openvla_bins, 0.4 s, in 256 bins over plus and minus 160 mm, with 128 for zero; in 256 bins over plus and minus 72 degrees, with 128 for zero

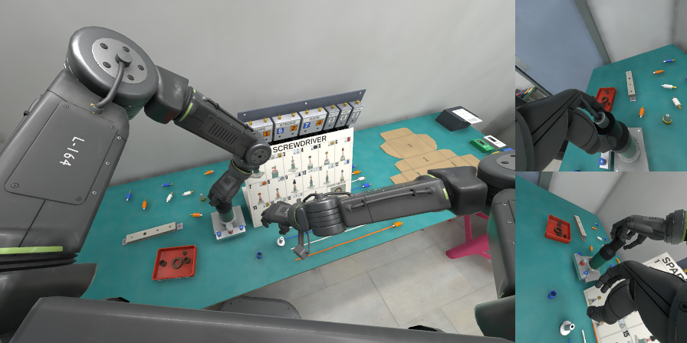R 49 162 552, 0 61 79, -83 -44 35, 31, tips 13 18 105, 20 61 105, 5 61 105, -8 34 56, -18 33 50. L -110 72 587, -16 46 87, 68 -59 43, 36, tips 12 -15 104, 20 -64 106, 5 -64 106, -8 -36 47, -18 -35 43. Base. Head 4 52. Camera 700, 0 -61 -79

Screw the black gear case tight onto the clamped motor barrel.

128 128 128 128 128 128 97 128 128 128 128 128 128 128 128 128 128 128 128 128 128 128 129 127 129 128 73 58 147 128 131 128 128 124 128 128 124 128 128 129 132 128 129 131 128 128 128 128 128
